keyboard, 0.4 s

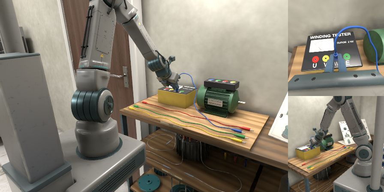R 158 286 990, 48 70 53, 74 0 -68, 10. Camera 406, -2 31 95, 100 6 0

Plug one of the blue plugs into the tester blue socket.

> r1 s1 z12
